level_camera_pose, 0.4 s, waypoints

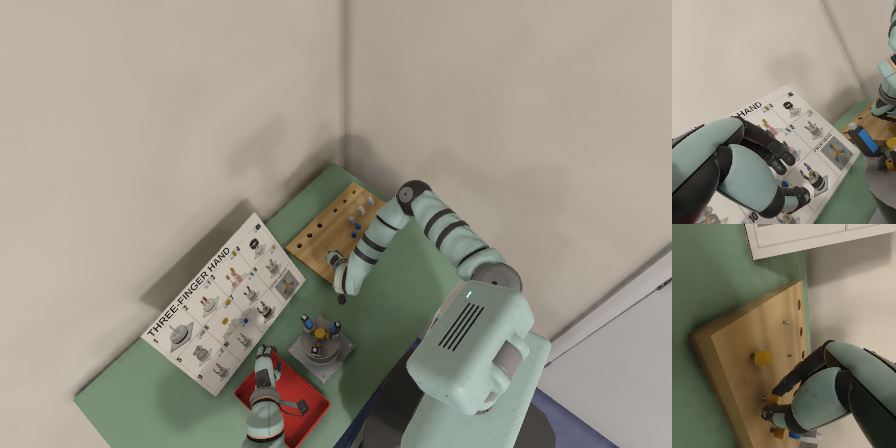R 7 1250 652, 40 79 47, -76 0 65, 3, tips 13 28 105, 13 50 106, 5 37 62. L -165 1104 305, 14 82 55, 41 46 -79, 24, tips 13 -21 104, 18 -58 105, 4 -58 105. Base. Camera 2086, -1 85 53, 100 1 0
R502812413540579547424500565003t500500500i500500500m500500500 L459776326514582555541546421024t500500500i500500500m500500500 B500500500

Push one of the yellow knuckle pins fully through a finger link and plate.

R502812413540579547424500565000t501510497i501491496m500500497 Li500500501
